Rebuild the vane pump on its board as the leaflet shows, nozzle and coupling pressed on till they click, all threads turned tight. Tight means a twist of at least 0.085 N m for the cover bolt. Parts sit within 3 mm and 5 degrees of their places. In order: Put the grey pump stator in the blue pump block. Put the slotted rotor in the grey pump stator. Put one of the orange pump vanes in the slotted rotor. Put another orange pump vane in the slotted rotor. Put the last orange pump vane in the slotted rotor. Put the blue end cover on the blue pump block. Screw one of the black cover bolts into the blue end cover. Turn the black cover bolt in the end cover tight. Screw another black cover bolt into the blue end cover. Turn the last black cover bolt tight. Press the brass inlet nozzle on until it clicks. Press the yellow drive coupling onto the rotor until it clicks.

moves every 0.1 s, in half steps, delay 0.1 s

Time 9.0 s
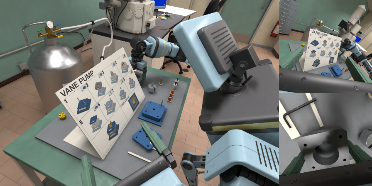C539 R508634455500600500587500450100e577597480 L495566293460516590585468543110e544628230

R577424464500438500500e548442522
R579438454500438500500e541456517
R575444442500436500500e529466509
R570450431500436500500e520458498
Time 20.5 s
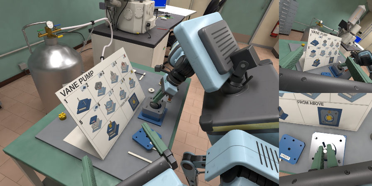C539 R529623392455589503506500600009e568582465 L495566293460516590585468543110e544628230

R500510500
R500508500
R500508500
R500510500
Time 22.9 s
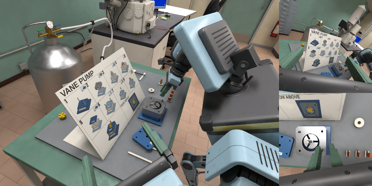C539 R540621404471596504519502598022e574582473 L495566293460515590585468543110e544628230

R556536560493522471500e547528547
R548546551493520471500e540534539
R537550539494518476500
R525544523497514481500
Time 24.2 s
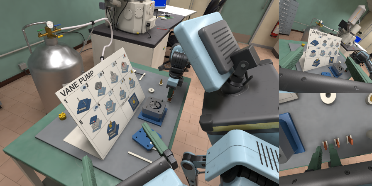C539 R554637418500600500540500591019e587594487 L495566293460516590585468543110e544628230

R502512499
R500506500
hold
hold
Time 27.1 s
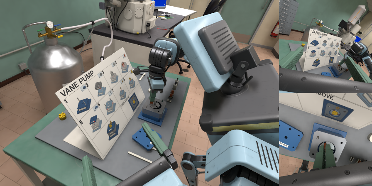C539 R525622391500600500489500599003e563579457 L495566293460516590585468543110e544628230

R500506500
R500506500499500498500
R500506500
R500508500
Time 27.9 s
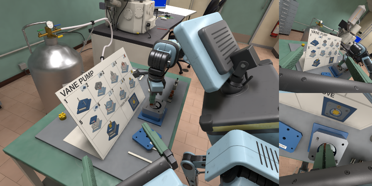C539 R525625391500600500489501599003e563581458 L495566293460515590585468543110e544628230

R500510500
R500510500
R500512500
R500512500500498500500
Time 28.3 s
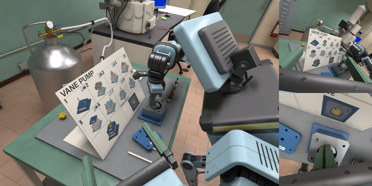C539 R525628391500600500489501599003e562582458 L495566293460515590585468543110e544628230

R500510500
hold
hold
hold
R500500500500500500513
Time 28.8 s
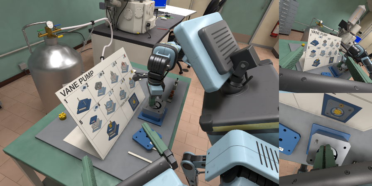C539 R525629391500600499488501599003e562583458 L495566293460515590585468543110e544628230

hold
hold
hold
R501488502
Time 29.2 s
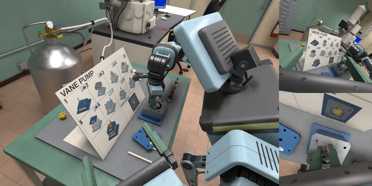C539 R525629391500600499488501599016e562583458 L495566293460516590585468543110e544628230

R501460502
R508444509500504500500
R528456529500512500500
R548478551500522500500
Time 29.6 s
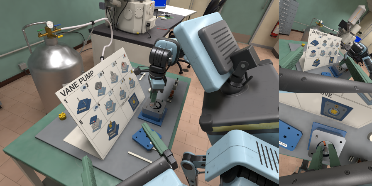C539 R527621393500600500490501600016e563580458 L495566293460515590585468543110e544628230

R562492565500526500500
R566504569500528500503
R565516568502530499500e568502571
R564528566502528499500
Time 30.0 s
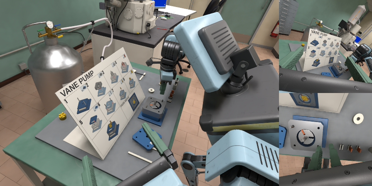C539 R540620407499600499510501599019e574579472 L495566293460515590585468543110e544628230

R562538565502528499500
R556544560502528499500
R548546551500526500500
R538542541500520500500
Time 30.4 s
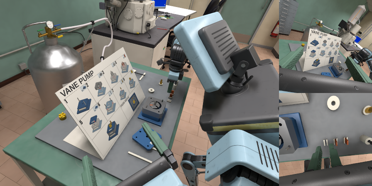C539 R553628420500600500531500595019e589583485 L495566293460515590585468543110e544628230

R528532529502514499500
R517520517500510497500
R507510508
hold
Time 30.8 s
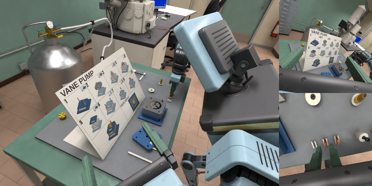C539 R559635426500600500541500591019e598588491 L495566293460515590585468543110e544628230

hold
R499512498501498502500
R502526499
R502524499
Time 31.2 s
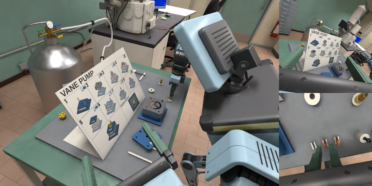C539 R559637426500600500540500592019e598588491 L495566293460515590585468543110e544628230

R500514500
R500506500
hold
hold
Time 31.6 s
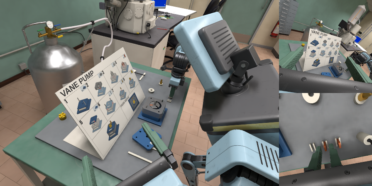C539 R559640426500600500540500592019e598590492 L495566293460516590585468543110e544628230

R500500500500500500480
hold
hold
hold
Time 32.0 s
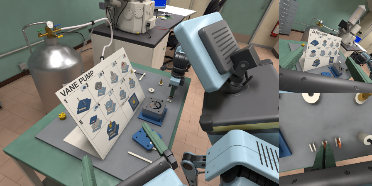C539 R559640426500600500540500592004e598590492 L495566293460516590585468543110e544628230

R500492500
R500476500
R498458489500504500500e495470491
R494444468500514500500e479454479
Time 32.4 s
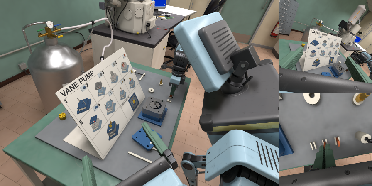C539 R559636426500600500541500591003e598589492 L495566293460516590585468543110e544628230

R486440448500522500500
R479446431499526498500
R471456422499528498500
R463466418500528500500
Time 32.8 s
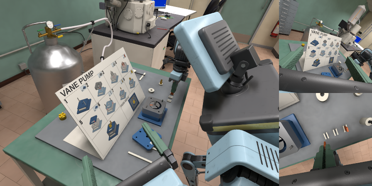C539 R555624413500600500556500583003e589579484 L495566293460516590585468543110e544628230

R454476418500528500500
R446488420498528501500
R441498430498526501500e451480432
R441508442498524501500e457490439
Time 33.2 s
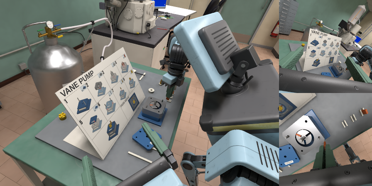C539 R545619395500600500572500569003e575571468 L495566293460516590585468543110e544628230

R449512457498518501500e466498452
R461512473500512500500
R474508486500508500500
hold
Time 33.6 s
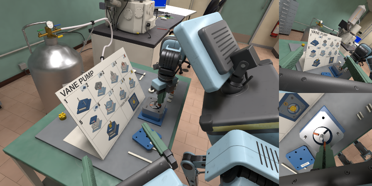C539 R534621387501600500580499560003e567570457 L495566293460516590585468543110e544628230

hold
hold
hold
hold
R498502501498500501500
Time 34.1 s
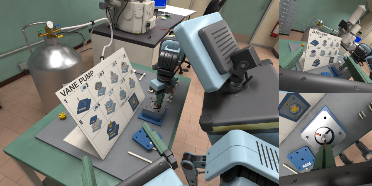C539 R534622387500600500581500559003e567570456 L495566293460516590585468543110e544628230

R498504504
R497506505
R497506505
R500508503499498498500
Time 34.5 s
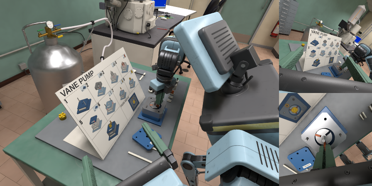C539 R533623388500600499581501559003e567571457 L495566293460516590585468543110e544628230

R500510500
R500512500500500500500
R500512500
R500510500
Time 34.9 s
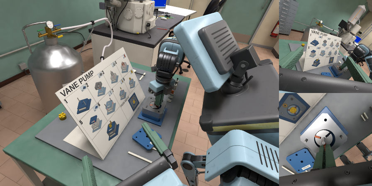C539 R533625388500600499580500560003e567572458 L495566293460515590585468543110e544628230

R500510500
R500512500
R500512500
R498510501
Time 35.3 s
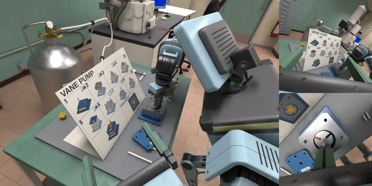C539 R533627388500600499580500560003e566573458 L495566293460516590585468543110e544628230

R498510501500498500500
hold
hold
R500500500
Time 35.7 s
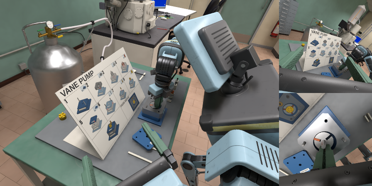C539 R533629388500600499580501560003e566574458 L495566293460516590585468543110e544628230

hold
R500500500500500500513
hold
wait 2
R500496500
